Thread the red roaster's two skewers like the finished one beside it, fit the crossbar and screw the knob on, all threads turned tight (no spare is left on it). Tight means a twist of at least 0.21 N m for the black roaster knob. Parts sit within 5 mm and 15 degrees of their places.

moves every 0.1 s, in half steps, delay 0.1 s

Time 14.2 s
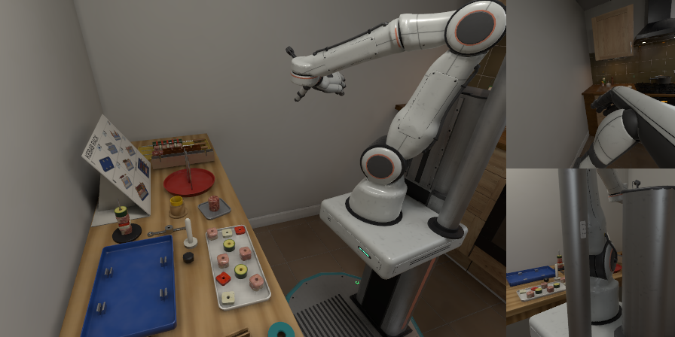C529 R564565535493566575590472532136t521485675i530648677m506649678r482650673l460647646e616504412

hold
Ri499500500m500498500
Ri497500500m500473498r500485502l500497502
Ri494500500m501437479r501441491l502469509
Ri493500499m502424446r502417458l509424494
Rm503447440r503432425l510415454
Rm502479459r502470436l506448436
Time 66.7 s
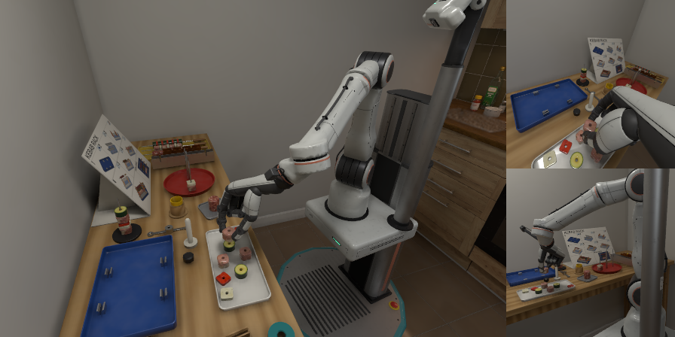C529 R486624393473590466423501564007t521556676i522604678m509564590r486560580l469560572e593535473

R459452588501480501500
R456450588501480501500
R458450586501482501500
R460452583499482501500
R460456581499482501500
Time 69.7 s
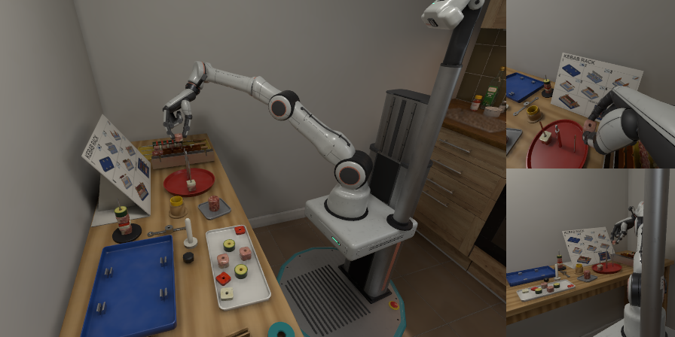C529 R424608523516590458406500465007t520555676i522603678m509564589r485561579l469560572e530575513

hold
hold
hold
R504498496
R505496494
hold
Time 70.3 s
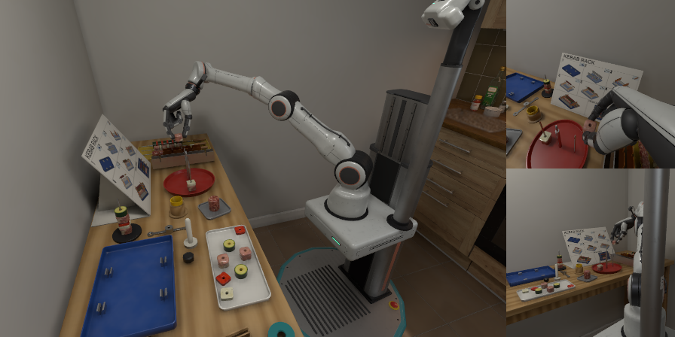C529 R424608522515590458406500466007t520555676i522603678m509564589r485561579l469560572e531574513

hold
R503500500
hold
hold
hold
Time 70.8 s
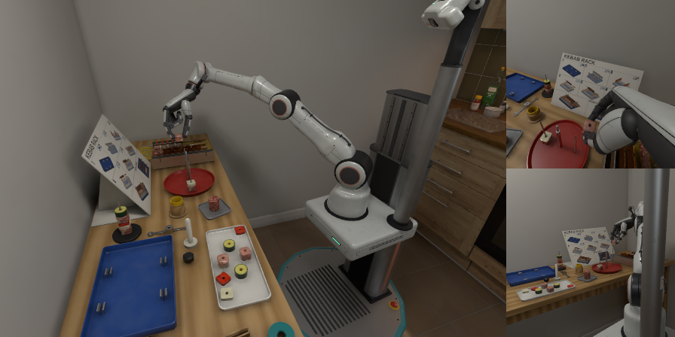C529 R424608522515590458406500466007t520555676i522603678m509564589r485561579l469560572e531574513

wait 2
R508500494
R514502488
R522504479
R530508474
R528512476
R521516484
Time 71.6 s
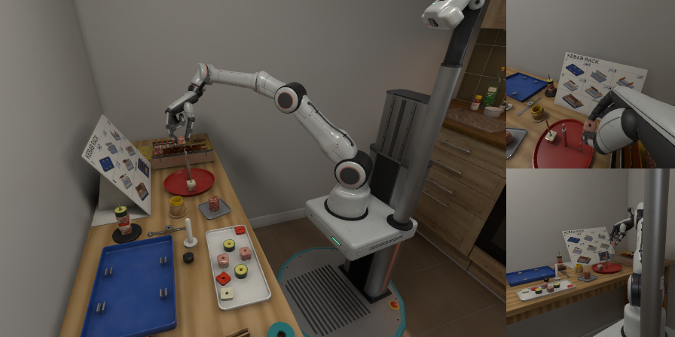C529 R428610518515590458406500466007t520555676i522603678m509564589r485561579l469560572e537565509

R511520491501498501500
R504522496
R503534497500500500500
R503550500
R503562500
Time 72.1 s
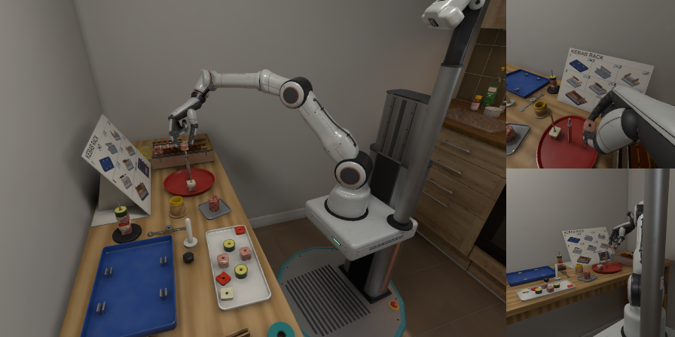C529 R431618516515590459406500465007t520555676i522603678m509564589r485561579l469560572e540561507

R503572500
R501576499
R503576500
R503570500
R503560500
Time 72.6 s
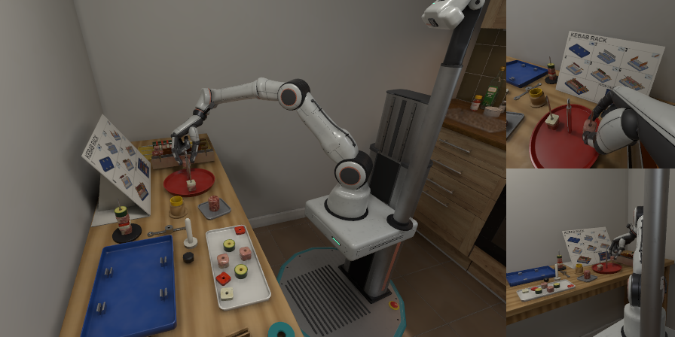C529 R431637516516590458406500465007t520555676i522603678m509564589r485561579l469560572e538563508

R503542500
R503524497
hold
R503500500
hold
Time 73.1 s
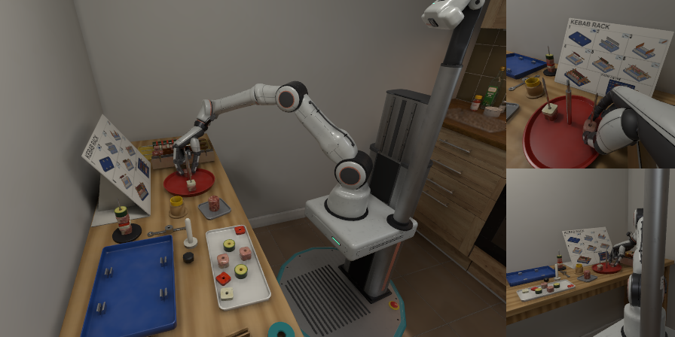C529 R431648516515590458406500465007t520555676i522603678m509564589r485561579l469560572e536565509

hold
R501498499t501506498i500494499
R497498497t500502500i500498500
R494496495t500499500i500501500
R491496495t500499500
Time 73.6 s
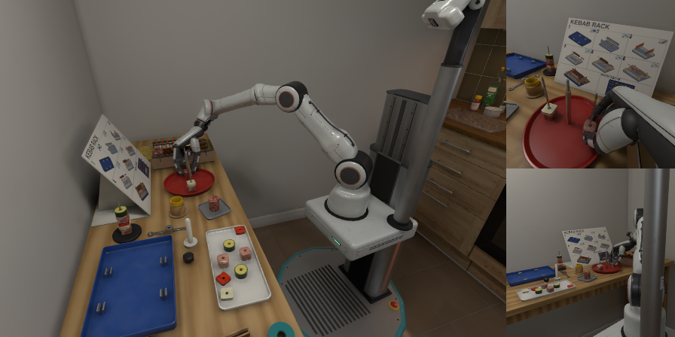C529 R430648516515590459406500465008t520554676i522603678m509564589r485561579l469560572e536566509

R490494496t500499499i500503500
R489488500t500501499i500502500
R486468515i500499500
R484446532t502502499i499497500m500498517r500496515l501496513
R486428539t503501500i500492500
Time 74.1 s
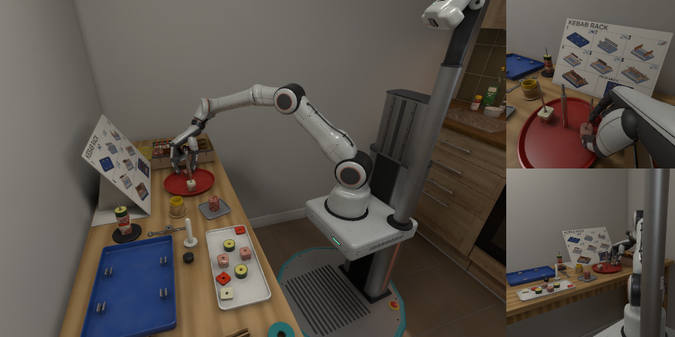C529 R427645517515590459406500465016t519548677i522605678m509564589r485561579l469560572e534568509

R488418536i500488500
R494404521t501497500i500488500
R500398506i500488500
R505398494t500502499i500498499m500500499r500500499l501500499
R509408487500502500500t500499500i500498500m499500500r501500500l501500500
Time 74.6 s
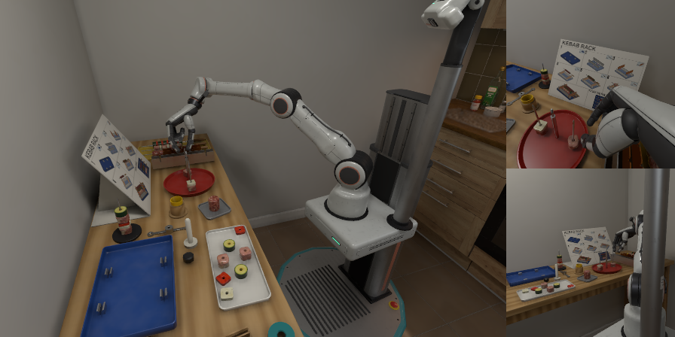C529 R424619524515590459406500465006t521548676i522589678m509562605r485557594l469556585e532573513

R516424471500506500500t500499500i500498500
R523438458500508500500t500502499i500493499m500500498r500501498l500500499
R529456445500510500500t500499500i500498500m500500501r499500500l500500501
R535472437500514500500m500500501l500500501
R541484424500516500500r500500501l500500501
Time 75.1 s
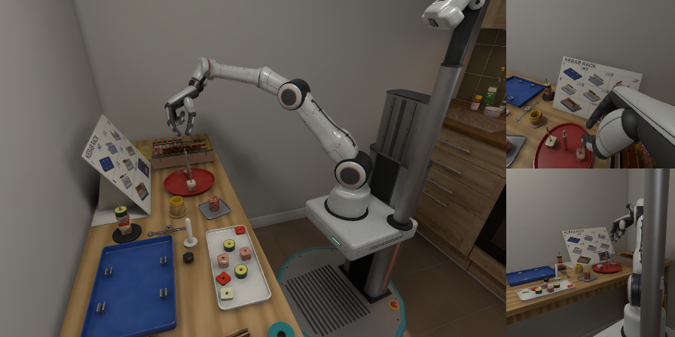C529 R429602514512590458404500473004t521548676i522585678m509562605r486557593l470555585e544556503

R544492418500516500500
R548496411501518501500
R551498408501520501500
R551498405500520500500
R551498405500520500500
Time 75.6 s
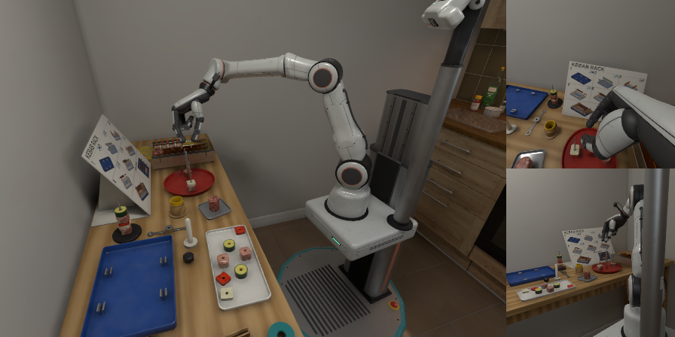C529 R441601490503590456400499490006t521547676i522586678m509562606r486557594l469555585e569539485

R549498406500518500500
R549498406500518500500
R549500406501520499500
R549498406501520499500
R551498405500518500500
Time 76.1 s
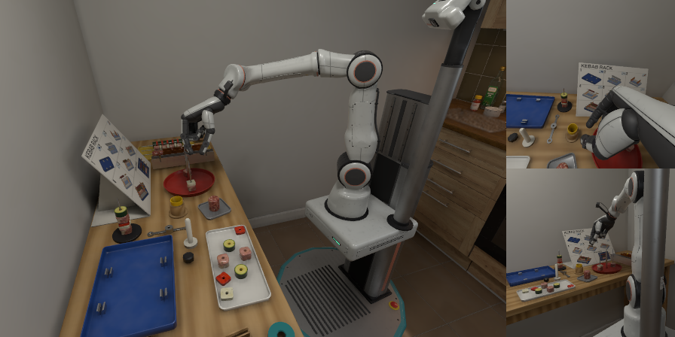C529 R452601467495590456400499508006t521547676i522586678m509562606r486557594l469555585e589535476

R549498406500518500500
R547498409500518500500
R544498412500518500500
R541500418500518500500
R540504419499518499500
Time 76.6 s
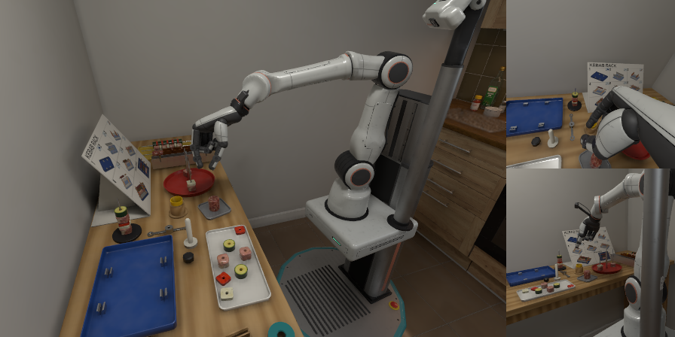C529 R464601441487590458403497526006t521547676i522586678m509562606r486557594l469555585e608536477

R540508419499516499500
R538516421499516499500
R538524424500518500500
R538532424500520500500
R537542425499520499500
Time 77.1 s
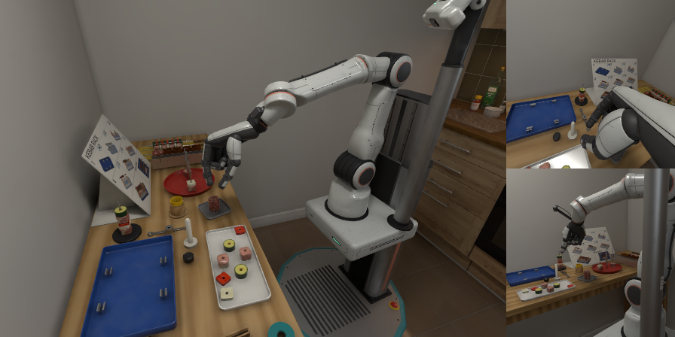C529 R475605419479590461409497542006t521547676i522586678m509562606r486557594l469555585e610537484

R534554428499520499500
R533564432500520500500
R532572437500518500500
R530578438499518499500
R529576442499518499500
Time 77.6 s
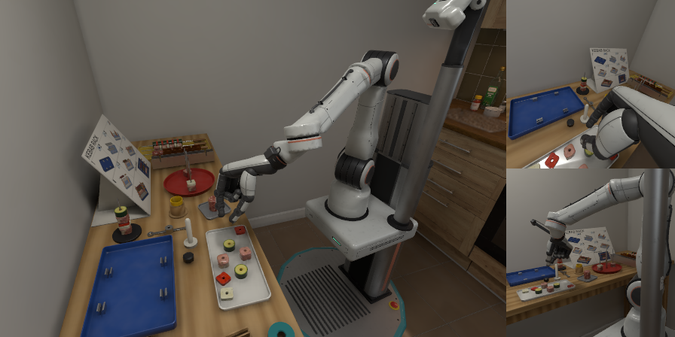C529 R485622398471590467420496560006t521547676i522586678m509562606r486557594l469555585e594535475

R528570447499516499500
R521554460499512499500
R512532476499508499500
R507514490
hold
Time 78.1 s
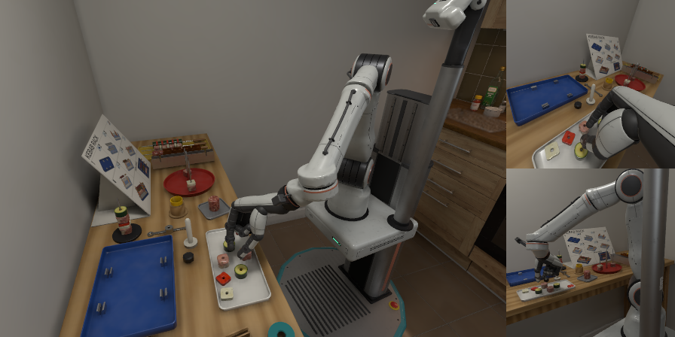C529 R490637387467590470428496570006t521547676i522586678m509562606r486557594l469555585e587536464

R500498503
R500498503500500500500
hold
hold
hold
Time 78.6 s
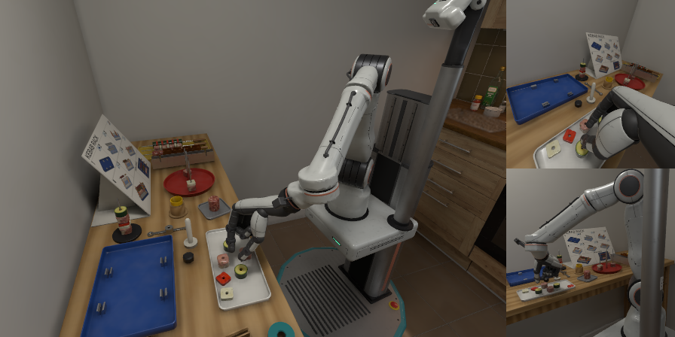C529 R490637386467590470428497570006t521547676i522586678m509562606r486557594l469555585e587536463

hold
R499498504
R497500506
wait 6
R496504496
R488512489
